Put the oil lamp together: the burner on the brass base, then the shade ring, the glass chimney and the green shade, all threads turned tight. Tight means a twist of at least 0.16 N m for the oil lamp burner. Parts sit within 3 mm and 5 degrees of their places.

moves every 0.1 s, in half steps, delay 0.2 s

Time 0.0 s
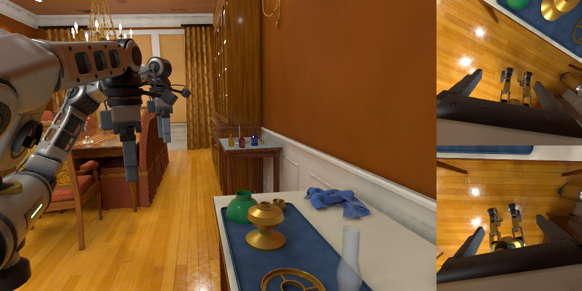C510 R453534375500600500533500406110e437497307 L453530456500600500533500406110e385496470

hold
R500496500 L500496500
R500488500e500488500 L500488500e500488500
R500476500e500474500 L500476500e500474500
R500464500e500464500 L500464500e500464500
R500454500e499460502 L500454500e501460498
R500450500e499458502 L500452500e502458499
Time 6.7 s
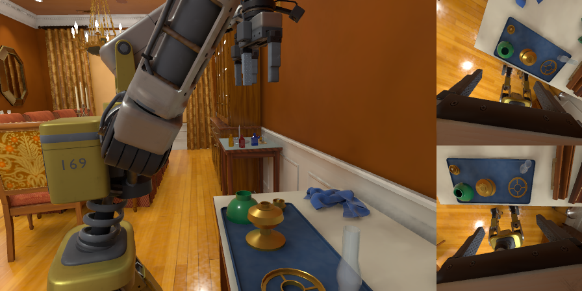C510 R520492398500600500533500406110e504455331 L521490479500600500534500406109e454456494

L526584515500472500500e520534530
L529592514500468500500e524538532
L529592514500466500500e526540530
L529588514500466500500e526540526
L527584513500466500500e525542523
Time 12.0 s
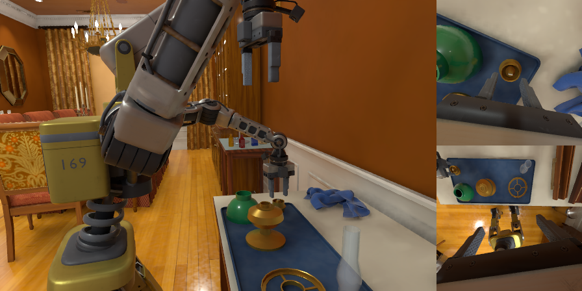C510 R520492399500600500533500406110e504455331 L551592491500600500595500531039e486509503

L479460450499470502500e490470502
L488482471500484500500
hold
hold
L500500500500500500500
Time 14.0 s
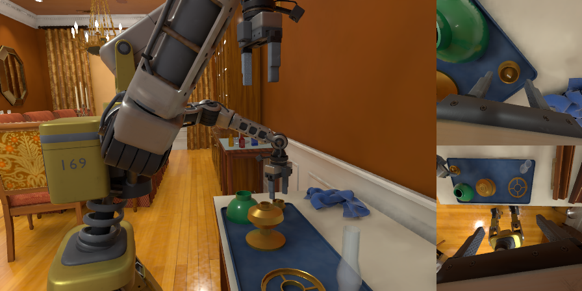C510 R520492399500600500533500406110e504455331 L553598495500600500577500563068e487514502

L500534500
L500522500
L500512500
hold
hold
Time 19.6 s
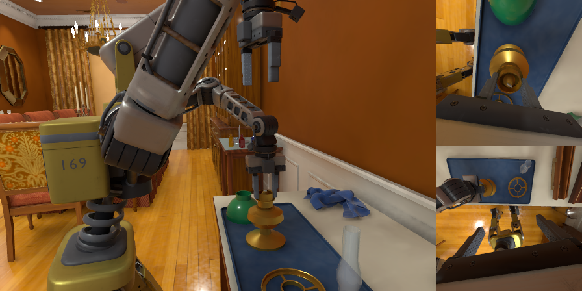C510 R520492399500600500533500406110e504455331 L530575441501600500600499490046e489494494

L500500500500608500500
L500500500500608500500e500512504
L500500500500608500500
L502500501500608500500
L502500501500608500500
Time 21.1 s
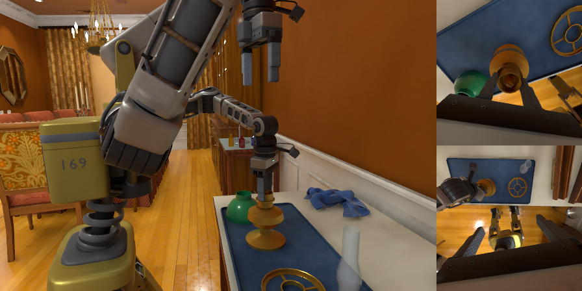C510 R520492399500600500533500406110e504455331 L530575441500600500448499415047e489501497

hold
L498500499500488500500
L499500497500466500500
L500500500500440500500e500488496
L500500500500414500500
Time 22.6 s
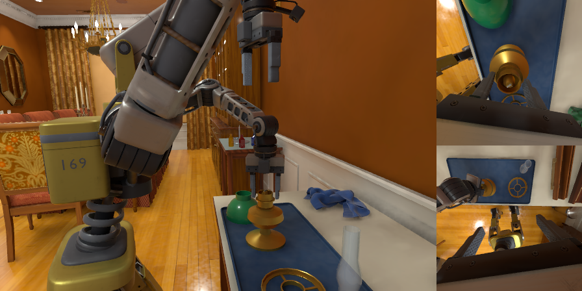C510 R520492398500600500533500406110e504455331 L531575441500600499600500494059e489493494

L500500500500392500500
L500500500500392500500
L500500500500392500500
L500500500500394500500e499476482
L500500500500394500500
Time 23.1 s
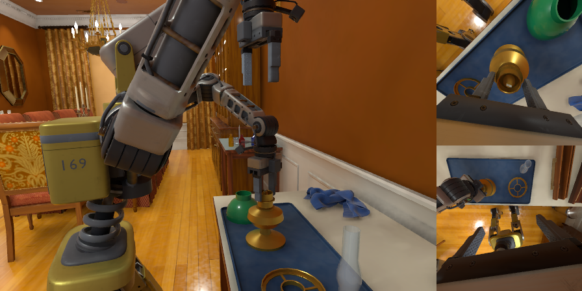C510 R520492399500600500533500406110e504455331 L530575441500600500557500582059e489488491

L500500500500392500500
L500500500500392500500
L500500500500392500500
L500500500500392500500e500488489
L500498500500394500500e502496496
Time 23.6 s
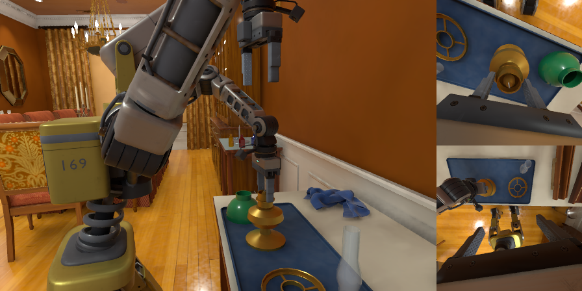C510 R520492399500600500533500406110e504455331 L530576441500600500460500592059e488482486

L500500500500394500500e500500500
L500502500500392500500e499498497
L500500500500404500500e500500500
L500498500500426500500
L500500500500454500500
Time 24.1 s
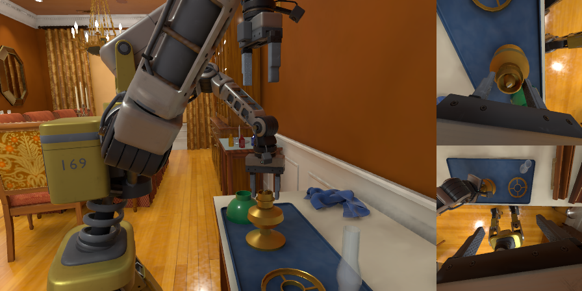C510 R520492398500600500533500406110e504455331 L531575441500600500402500518059e488481485

L500500500500480500500
hold
hold
L500500500500502500460
L500500500500500500460
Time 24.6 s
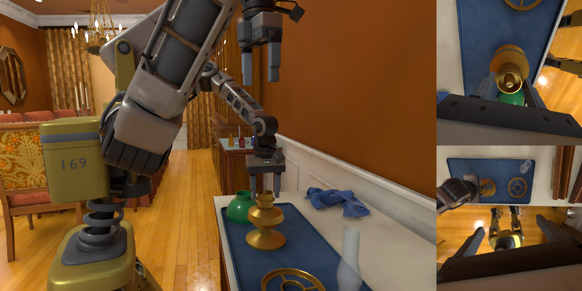C510 R520492399500600500533500406110e504455331 L530575441500600500400500496059e488480484

L500500500500500500460
L500500500500500500490
L500500500500512500490
L500500500500534500490
L500500500500562500500
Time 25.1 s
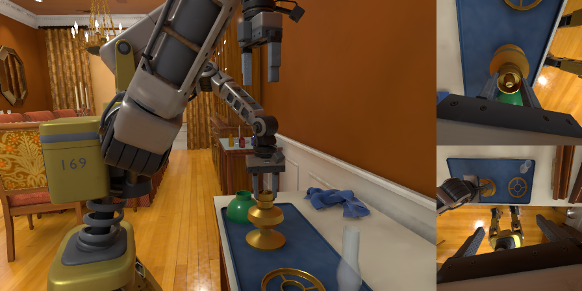C510 R520492399500600500533500406110e504455331 L530575441500600500400500500046e488481484

L500500500500590500500
L500500500500604500500
L500500500500608500500
L500500500500610500500
L500500500500610500500
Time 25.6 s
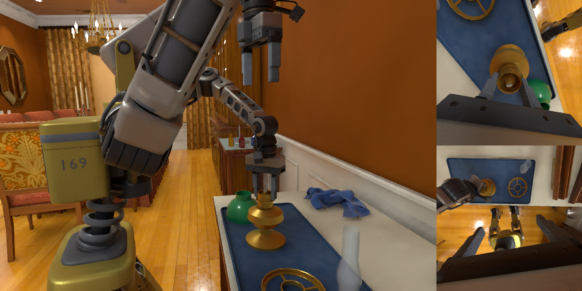C510 R520492399500600500533500406110e504455331 L530575441500600500432500573046e489486489

L500500500500610500500
L500500500500610500500e501516509
L500500500500610500500
L500500500500610500500
L500500500500610500500
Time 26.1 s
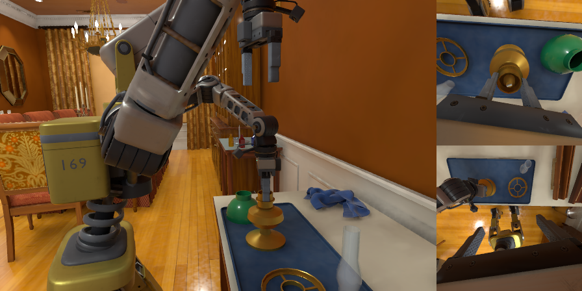C510 R520492398500600500533500406110e504455331 L530575441500600500529500596046e489492493

L500500500500610500500
L500500500500610500500e500510504
L500500500501610498500
L500500500501610498500
L500500500501610498500
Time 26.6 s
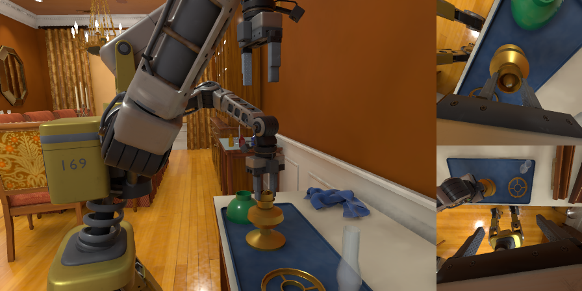C510 R520492398500600500533500406110e504455331 L530576441500600500597500524046e489496495

L500500500501610498500
L502500501501610498500e500510504
L502500501500610500500
L502500501500610500500
L502500501500610500500e498506504
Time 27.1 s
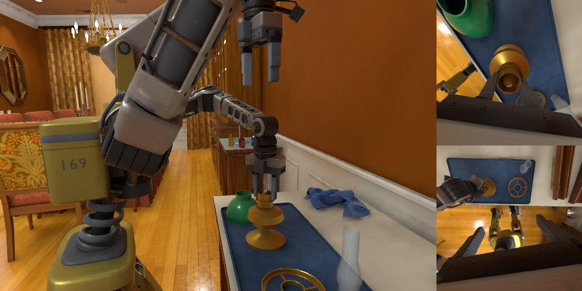C510 R520492399500600500533500406110e504455331 L530576441500600500570500428046e489500497

L502500501500610500500
L502500501500610500500
L502500501498610499500
L502500501498596499500
L500500500500574500500e499500502
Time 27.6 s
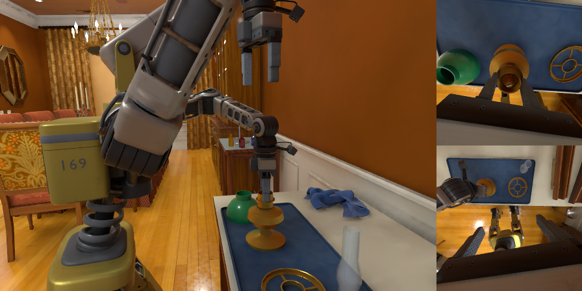C510 R520492398500600500533500406110e504455331 L530576441500600500474500404046e489503498

L500500500500548500500
L500500500500522500500
hold
hold
L500500500500500500513
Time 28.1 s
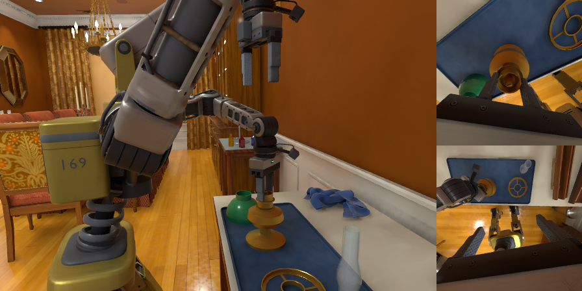C510 R520492399500600500533500406110e504455331 L530576441500600500439500421046e489504498

hold
hold
hold
L500500500500496500500
L500500500500476500500
L500500500500452500500
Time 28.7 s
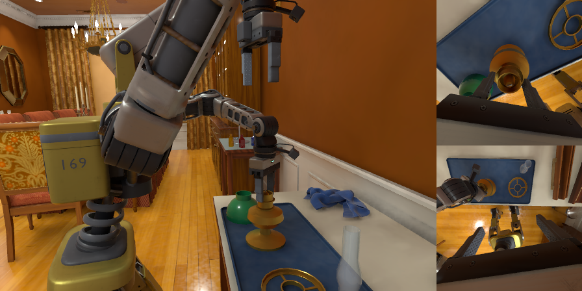C510 R520492399500600500533500406110e504455331 L530576441500600500439500421059e489504498

L500500500500424500500
L500500500500402500500
L500500500500392500500e500486496
L500500500498390499500
L501500498498392499500
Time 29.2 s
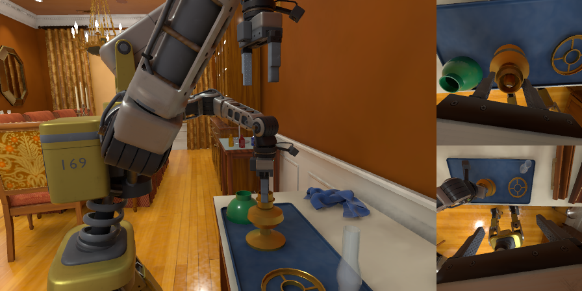C510 R520492399500600500533500406110e504455331 L530576441500600500500500400059e489502497

L500500500500392500500
L500500500500390500500e500486494
L500500500500390500500
L500500500500390500500
L502500501500390500500
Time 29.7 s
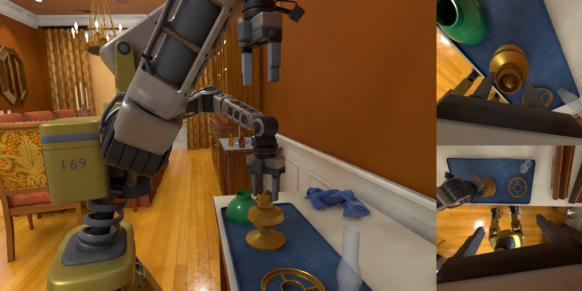C510 R520492399500600500533500406110e504456331 L530576441500600500586500449059e489499496

L500500500500390500500e500484494
L500500500500390500500
L500500500500392500500
L500500500500392500500e499484493
L500500500500390500500
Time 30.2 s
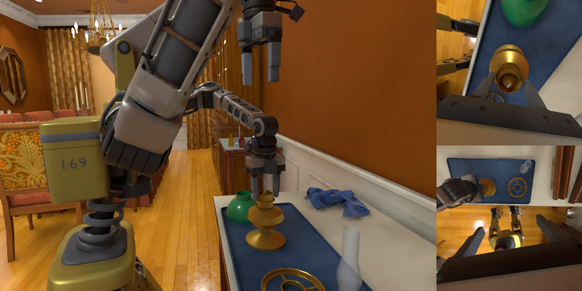C510 R520492398500600500533500406110e504455331 L531576441500600500588500548059e489496495

L500500500500390500500
L500500500500390500500
L500500500500390500500e499476487
L500500500500392500500
L500498500500392500500
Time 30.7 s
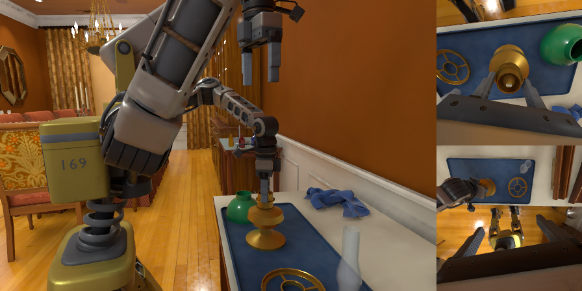C510 R520492399500600500533500406110e504455331 L531576441500600500504500600059e489491492

L498500499500390500500
L500500500500390500500
L500500500500390500500
L500500500500394500500e498474478
L500500500500414500500
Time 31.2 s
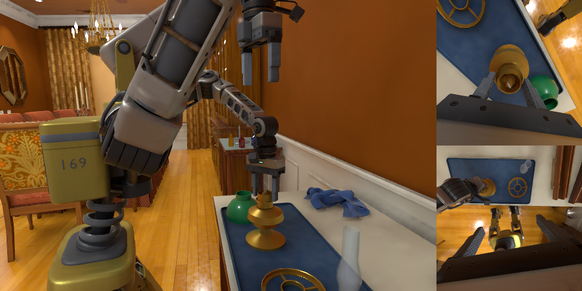C510 R520492399500600500533500406110e504455331 L531576441500600500416500554059e489485488

L500498500500438500500
L500500500500468500500
L500500500500490500500
L500500500
L500500500500500500460
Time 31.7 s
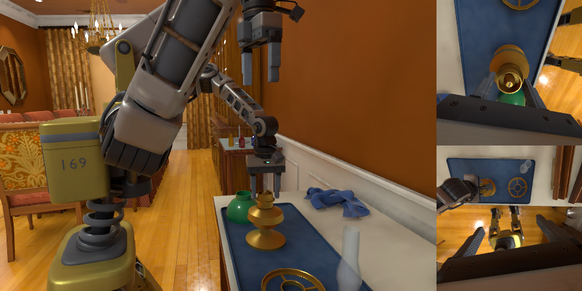C510 R520492399500600500533500406110e504455331 L530576441500600500400500498059e489482485

L500500500500500500460
L500500500500500500460
L500500500500500500490
L500500500500504500490
L500500500500524500490
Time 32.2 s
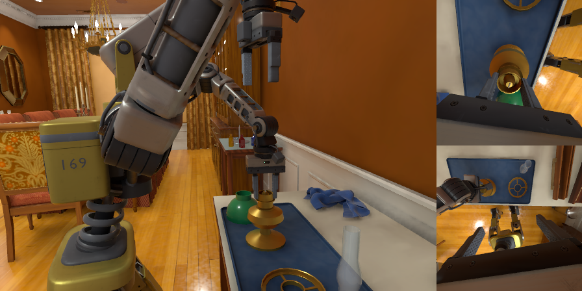C510 R520492399500600500533500406110e504455331 L530576441500600500400500497046e489481485

L500500500500548500500
L500500500500576500500
L500500500500598500500
L500500500500608500500
L500500500500610500500
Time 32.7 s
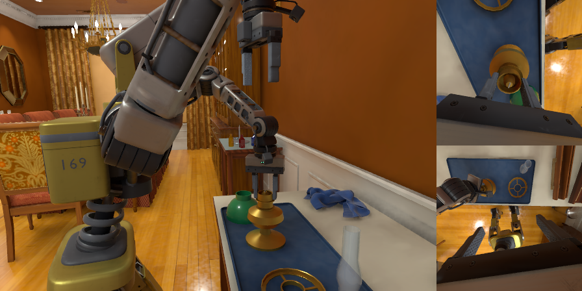C510 R520492399500600500533500406110e504455331 L530576441500600500413500550046e489485488

L500500500500610500500
L500500500500610500500
L500500500500610500500e501514509
L500500500500610500500
L500500500500610500500
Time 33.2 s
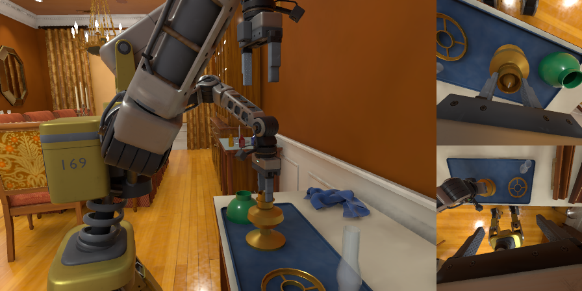C510 R520492399500600500533500406110e504455331 L530576441500600500499500600046e489491492

L500500500500610500500
L500500500500610500500
L500500500500610500500
L500500500500608500500e500512504
L500500500500610500500
